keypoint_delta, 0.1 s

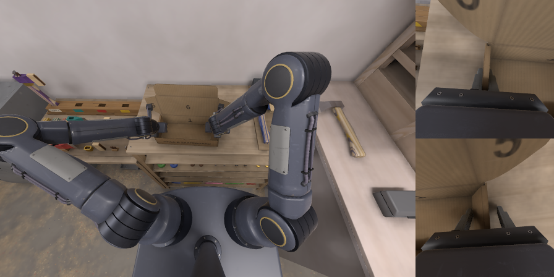R 48 666 439, 3 88 47, 100 0 -6, 56. L -246 672 458, 2 83 55, 100 1 -6, 9. Base. Head 1 60. Camera 693, 0 86 50, 100 0 0

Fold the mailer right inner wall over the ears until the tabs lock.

R502500501540500499460499504 L501508498490496506508496505 B500500500
